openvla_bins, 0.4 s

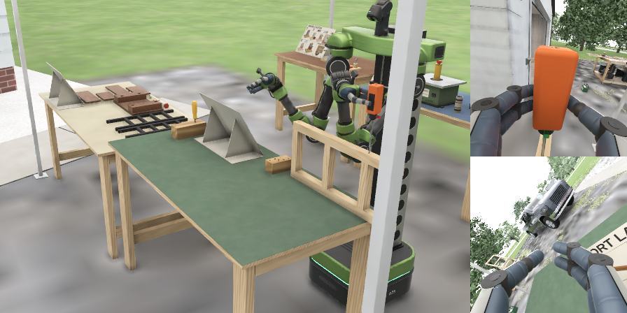R 82 -343 2535, -70 33 -63, -47 46 76, 12, tips 0 -15 146, 12 14 147, -12 14 147. L 512 -204 1919, 61 41 -67, -79 23 -58, 35, tips 0 28 145, 12 -24 145, -12 -24 145. Base. Camera 1815, 0 -92 -38

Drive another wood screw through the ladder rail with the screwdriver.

128 128 128 128 128 128 26 128 128 128 128 128 128 128 128 128 128 135 130 128 128 128 41 128 128 128 128 128 128 128 128 128 128 128 128
